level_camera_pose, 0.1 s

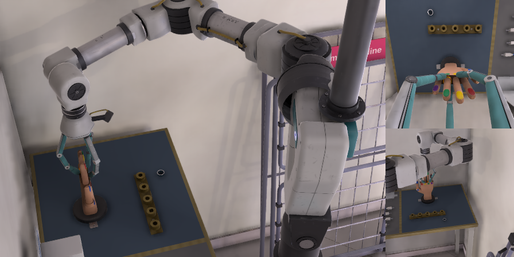R -289 1191 1130, 0 100 0, -25 0 -97, 28, tips 0 -17 200, 22 12 199, -17 10 201. Base. Camera 1357, 0 68 73, 100 0 0
R428798533500600500475500403028t500500500i500500500m500500500 B500500500

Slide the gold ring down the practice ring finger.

R428798533500600500475500403030t500499500i502501500m500499500
